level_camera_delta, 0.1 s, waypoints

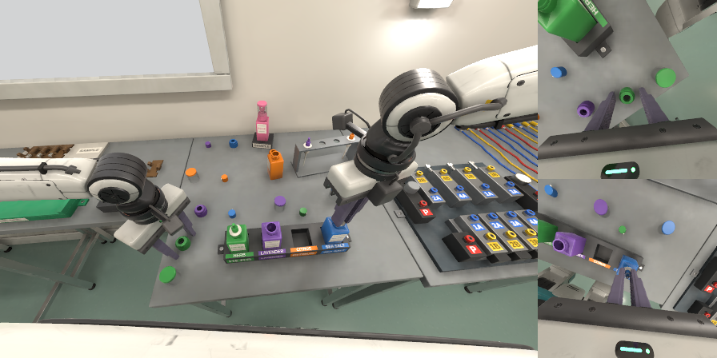R 160 363 192, 0 100 0, 94 0 34, 13. L -225 469 177, 0 100 0, -42 0 -91, 54. Base. Camera 485, 0 77 64, 100 0 0

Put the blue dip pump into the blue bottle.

R500501500500499500512 L500500500500501499464 B500500500
